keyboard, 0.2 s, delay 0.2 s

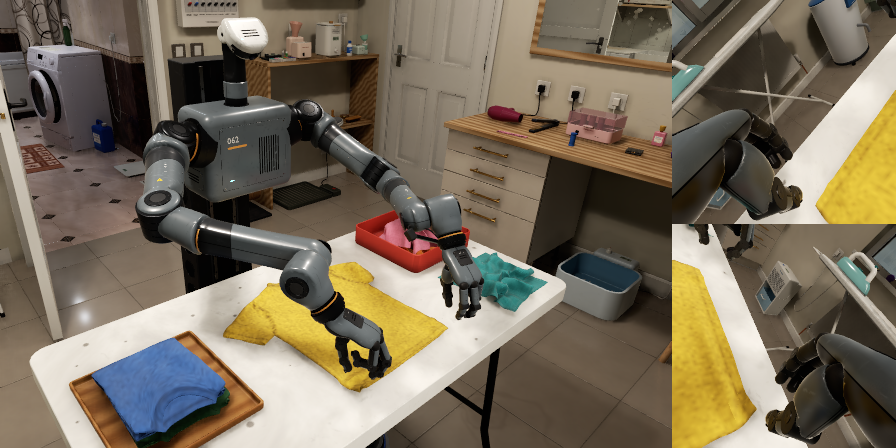R 71 660 755, 3 100 -4, 98 -3 -17, 32, tips 16 23 123, 26 71 125, 6 71 124, -13 40 67. L 296 658 958, 2 100 -1, -43 2 90, 32, tips 17 -23 123, 26 -71 124, 6 -71 125, -13 -41 67. Base. Camera 735, 2 43 90, 100 -4 0

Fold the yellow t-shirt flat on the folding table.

R> a10 r5 w10 q5 z3 L> a8 r6 w11 e7 l1 z3
